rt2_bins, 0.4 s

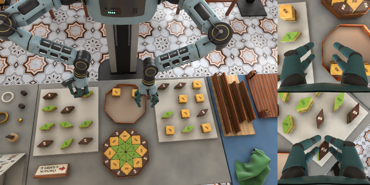R 385 -245 850, 26 -29 -92, -76 -65 0, 7, tips 19 -14 129, 19 9 127, -19 21 131, -19 -20 131. L 452 99 840, 38 -3 -92, -8 -100 0, 48, tips 19 32 131, 19 -32 131, -19 -33 131, -19 33 131. Base. Camera 823 -18 1808, -40 8 -91, 7 100 6

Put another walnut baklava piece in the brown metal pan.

0 113 195 128 127 130 127 240 128 128 128 128 128 128 128 128 128 128 128 128 178 165 128 128 129 131 145 128 128 128 128 128 128 128 128 128 128 128 128 128 128 128
